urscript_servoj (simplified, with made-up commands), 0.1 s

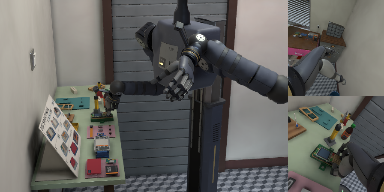R joints -32 5 9 132 -30 -104 105, 221 -397 27, 15 -8 -98, -41 -91 1, 18, tips 17 23 107, 17 69 108, 6 44 73, -10 40 64, -21 39 58. L joints -26 80 56 143 47 -92 130, 444 410 465, 81 -19 -56, -25 -97 -2, 96, tips 15 12 123, 21 -106 124, 4 -106 125, -13 -107 122, -28 -104 102. Torso joints 700. Base. Camera 1118 1365 872, -51 -79 -35, -84 54 0
right: servoj([-0.5571, 0.0928, 0.1633, 2.3091, -0.5266, -1.8105, 1.8368])
right: rq_move(207)
right: set_thumb([0.017, 0.023, 0.107])
right: set_index([0.017, 0.069, 0.108])
right: set_middle([0.006, 0.044, 0.073])
right: set_ring([-0.010, 0.040, 0.064])
right: set_little([-0.021, 0.039, 0.058])
left: servoj([-0.4512, 1.4002, 0.9797, 2.5003, 0.8205, -1.5970, 2.2734])
left: rq_move(0)
left: set_thumb([0.015, 0.012, 0.123])
left: set_index([0.021, -0.106, 0.124])
left: set_middle([0.004, -0.106, 0.125])
left: set_ring([-0.013, -0.107, 0.122])
left: set_little([-0.028, -0.104, 0.102])
set_torso([0.700])
set_base([0.000, 0.000, 0.0000])

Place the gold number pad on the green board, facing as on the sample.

right: servoj([-0.5567, 0.0927, 0.1629, 2.3077, -0.5274, -1.8100, 1.8372])
right: rq_move(200)
right: set_thumb([0.017, 0.020, 0.107])
right: set_index([0.017, 0.071, 0.108])
right: set_ring([-0.010, 0.040, 0.065])
left: servoj([-0.4513, 1.4011, 0.9794, 2.5001, 0.8205, -1.5969, 2.2741])
